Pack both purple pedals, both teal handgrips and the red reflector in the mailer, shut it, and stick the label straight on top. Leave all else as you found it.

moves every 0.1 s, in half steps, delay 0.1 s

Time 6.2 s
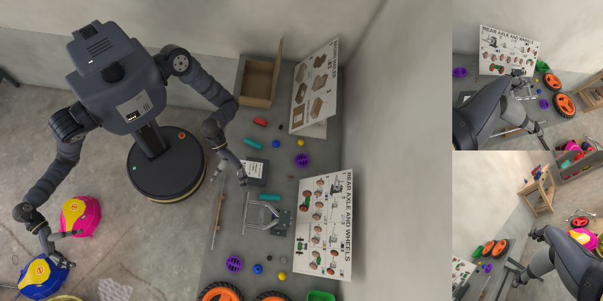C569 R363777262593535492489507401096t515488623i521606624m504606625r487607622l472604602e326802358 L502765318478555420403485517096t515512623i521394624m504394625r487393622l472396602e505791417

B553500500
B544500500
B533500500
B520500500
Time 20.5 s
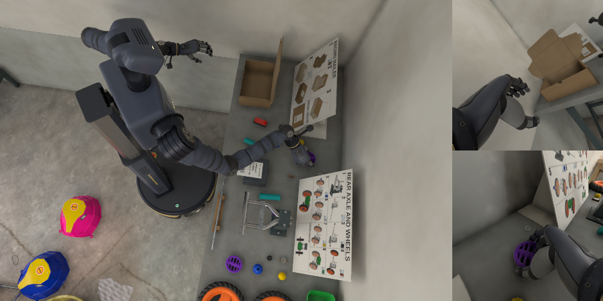C569 R603839371553584513524500403038t516510625i516583626m506543571r490540563l479540557e501799349 L473804496564577508424564491060t515491625i521416625m504416625r488415622l472413609e346764493

Rm500500497r500500497l500500498
Ri500490499m500500497r500500497l500500498
Rt499510499i500491499m500500497r500500497l500500498
Rt499507500i500494500m500500497l500501498
Rt499504500i500497500l500500499
Rt500502500i500499500m500500501r500500501l500500501
Rt500499500i500501500m500500502
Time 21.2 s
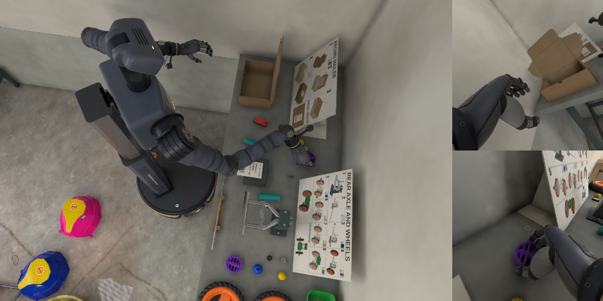C569 R603839371553584513524500403038t516510624i515582625m506543565r491540559l479540553e501799349 L473804496564577508424564491060t515491625i521416625m504416625r488415622l472413609e346764493

R500502500500496500500t500498500i500502500
R499500498500494500500t500497500i500503500
R497500497500488500500t499496500i500505500m500500501
R497500497502480499500t499489500i500511500m500500504r500500502l500500502
R495502494502472499500i500509500m500500505
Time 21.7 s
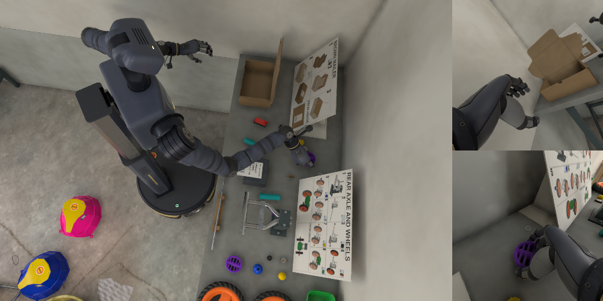C569 R602839371552584516529500404043t516507625i515586625m506543567r491540560l479540554e500799347 L473804496564577508424564491060t515491625i521416625m504416625r488415622l472413609e346764493

R492500494502466499500m500500505r500500502
R493500495500466497500t499497500r500500502l500500502e485502442
R495500497500472497500t499501500m500500502
R496500498502484499500t499502500r500500502l500500502
